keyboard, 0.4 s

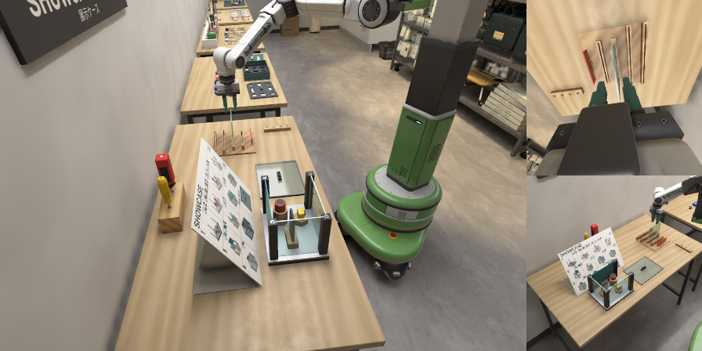R -170 572 1273, 1 100 0, -99 1 -14, 31. Base. Camera 768, -2 60 80, 100 4 0

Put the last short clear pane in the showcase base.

> a4 w10 e1
